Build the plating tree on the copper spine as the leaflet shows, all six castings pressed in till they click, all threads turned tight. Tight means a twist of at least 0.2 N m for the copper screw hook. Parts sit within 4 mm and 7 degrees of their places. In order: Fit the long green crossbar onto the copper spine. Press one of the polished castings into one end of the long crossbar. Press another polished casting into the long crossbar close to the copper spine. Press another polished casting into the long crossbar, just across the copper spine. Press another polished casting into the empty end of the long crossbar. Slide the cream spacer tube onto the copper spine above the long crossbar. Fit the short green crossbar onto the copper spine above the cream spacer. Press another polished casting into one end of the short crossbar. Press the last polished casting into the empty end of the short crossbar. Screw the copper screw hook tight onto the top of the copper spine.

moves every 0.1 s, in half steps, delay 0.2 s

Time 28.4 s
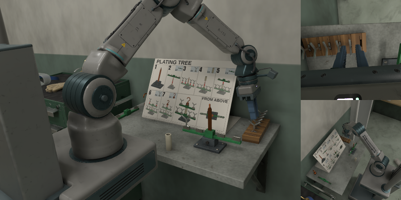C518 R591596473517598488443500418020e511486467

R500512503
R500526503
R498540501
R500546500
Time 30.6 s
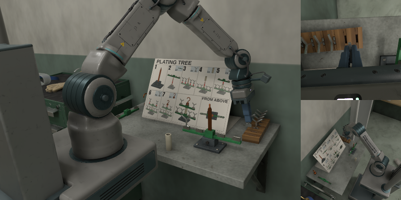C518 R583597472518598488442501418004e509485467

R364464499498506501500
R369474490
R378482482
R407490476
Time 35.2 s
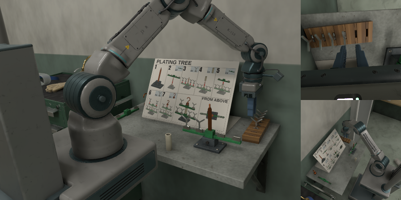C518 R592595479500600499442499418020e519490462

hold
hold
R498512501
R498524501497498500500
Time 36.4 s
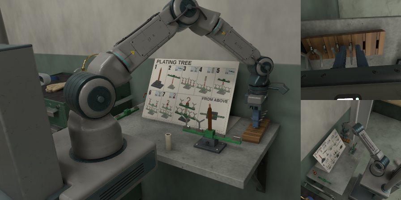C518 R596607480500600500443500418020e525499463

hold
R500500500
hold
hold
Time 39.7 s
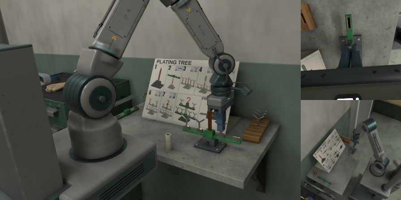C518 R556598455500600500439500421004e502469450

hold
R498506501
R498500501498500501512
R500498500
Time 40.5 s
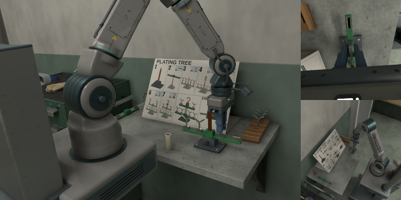C518 R556597455500600500439500421016e502469450

R512446508500500500504
R537464526503500503500
R564488546506498508500
R590512561509496511500
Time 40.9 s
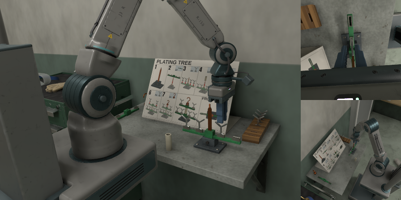C518 R556588455500600500439500421019e497465448

R602524569509496511500
R606530573510496512500
R607532575510496512500
R603530570509496511500
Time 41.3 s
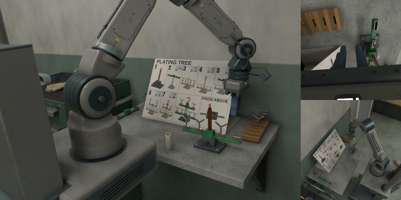C518 R573588467493600505440500420020e509475453

R595526567508498509500
R572520552505498506500
R547514534504498505500
R523506518503500500500
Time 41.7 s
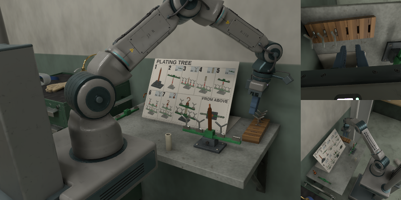C518 R594593482485598510443499418020e527496457

hold
hold
hold
R500512500
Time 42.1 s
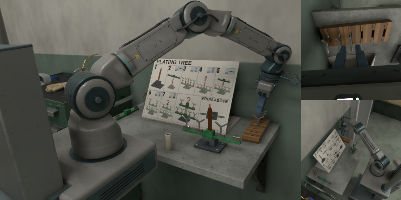C518 R600595486483598511443500418020e532505458

R500526500
R499540498
R499546498
R499544498
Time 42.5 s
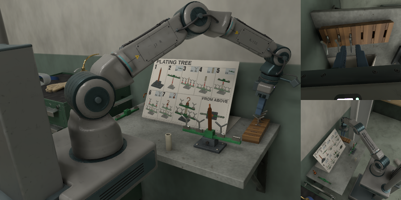C518 R600598486483598512443500418020e532506458

R500532500
R500518500
hold
hold
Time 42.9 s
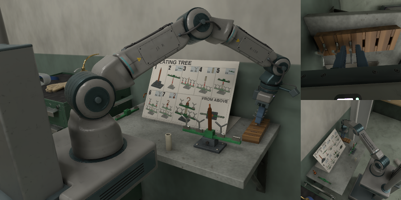C518 R600606486483598512443500418020e534510458

R500498500500500500480
hold
hold
hold
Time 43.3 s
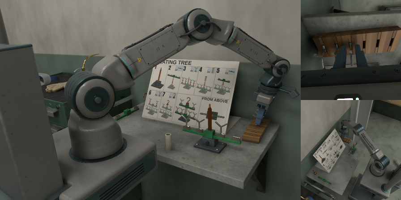C518 R600607486483598512443500418006e534510458

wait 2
R500484500
R496468498
R481458480
R459458456e468432490
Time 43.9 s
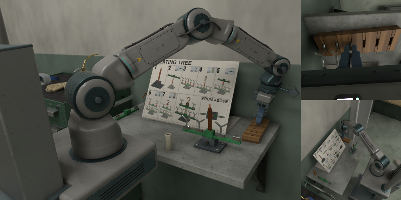C518 R600605486483598512443500418004e534510458

R438458429500502500500e456410479
R420462410500504500500e449402467
R413464398501506502500
R414466397
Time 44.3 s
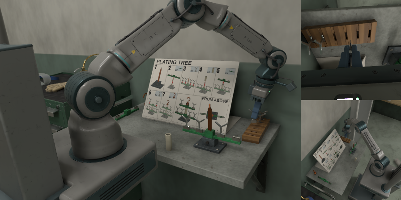C518 R590597476484598512442500418004e528496456

R418466402498504501500
R424468409498504501500
R442474431
R462482454498502501500
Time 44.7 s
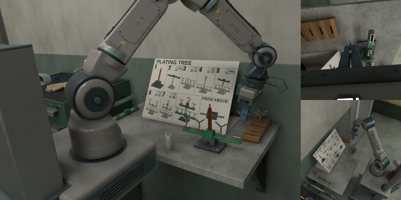C518 R573590455484598513439501421004e517478446

R482492478
hold
hold
hold
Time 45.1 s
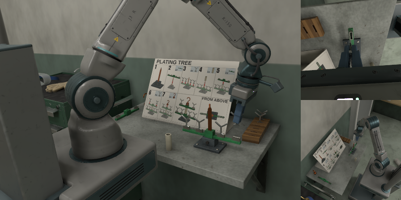C518 R566587446484598513438500421004e510470440

hold
R500514500
R500530497
R500538497
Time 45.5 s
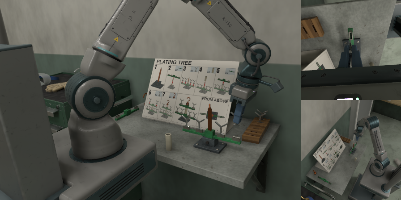C518 R566587447484598513438500421004e510471440

R502536499
R498530501
R498522501
R500518500
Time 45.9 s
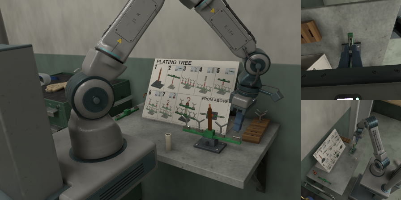C518 R566594446484598513438500421004e514474441

R500518500
R500518500
R500516500
hold
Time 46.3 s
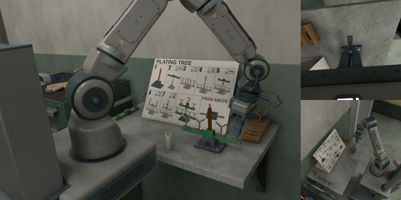C518 R566598446484598513438500421004e517476442

hold
hold
R499506498
R499500498499500498512
R499498498
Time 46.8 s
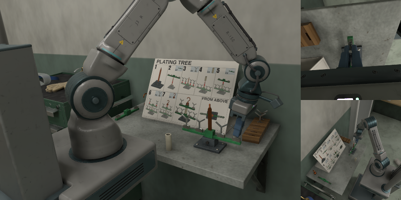C518 R566598446483598513438500421004e517476442

R500494500
R500476500
R498458501
R494446499
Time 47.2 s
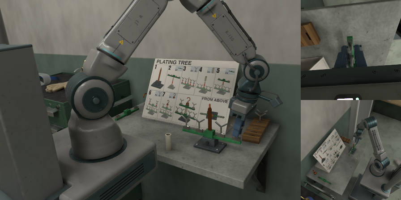C518 R566598446484598513438500421016e516476441

R480448498500500500522
R448460500496500495500
R409476503492500491500
R381498513488500486500
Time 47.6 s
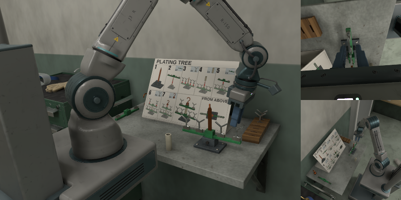C518 R564587446485598513438501421036e510470440

R372516521487500485500
R372530531488500486500
R374536540490500488500
R379536546491500492500
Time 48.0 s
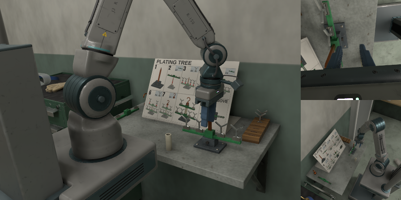C518 R539588449495600505438501421038e492460439

R391530547
R417518538499500498500
R444508526
R472502513
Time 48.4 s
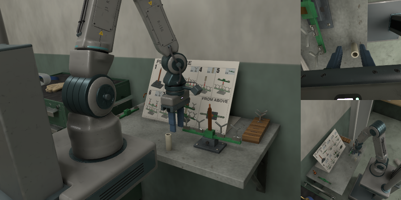C518 R515595459500600500438500421038e480457444

hold
hold
hold
R500520503
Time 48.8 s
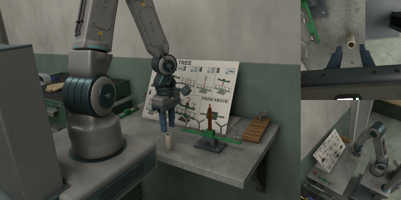C518 R510595461500600500438500422038e477457445

R500540503498498501500
R501550502
R500544500
R499526498
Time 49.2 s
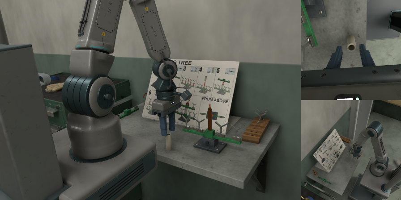C518 R510601462499600500439499421038e480459449

hold
R500500500
R500500500500502500481
hold
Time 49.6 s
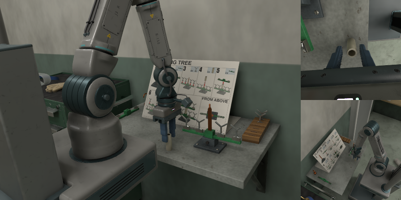C518 R510606461500600500439499421038e487463452

R500500500500500500500
R500500500500500500496
hold
R500500500500500500500
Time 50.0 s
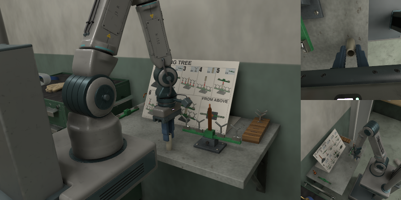C518 R510606461499600500438499421021e487463452

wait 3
R502480499
R504458499
R518432493
R538414489
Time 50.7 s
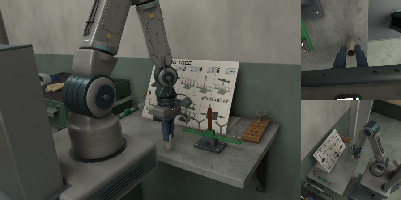C518 R510603461499600500438499421020e483460450

R561402488
R571400488500500500500
R580400490
R585406492
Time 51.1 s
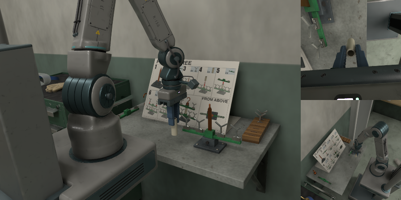C518 R519585459500600500438500421020e472454437

R587416495
R582428499
R568452503
R548474504
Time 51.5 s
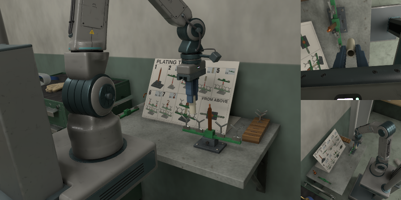C518 R534567458500600500438500421020e472453432

R524492504
R508498501
R500500500500500500500
hold
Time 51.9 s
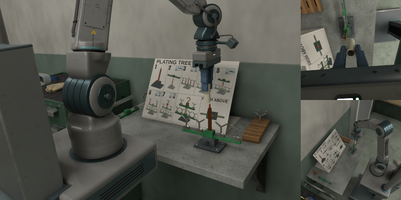C518 R544560458499600500438499421020e475454435

R503502503
R510506512
R517510520
R514518517
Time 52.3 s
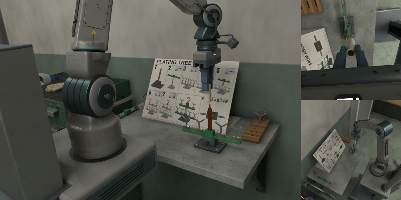C518 R545560458499600500438499421020e475454435

R506522508
R500522500
R498520501
R500512500
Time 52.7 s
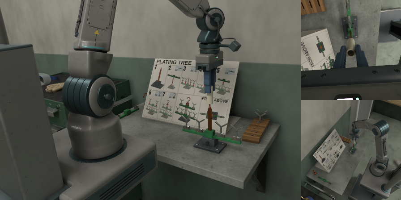C518 R547564461499600500438499421020e478456440

R500504500
hold
hold
R500516500
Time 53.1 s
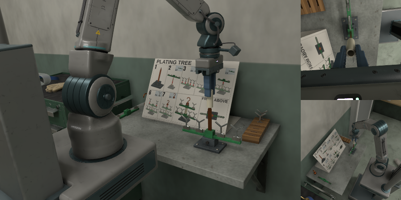C518 R547567461499600500438499421020e479456441

R500532500
R500550500
R500560500
R499564498
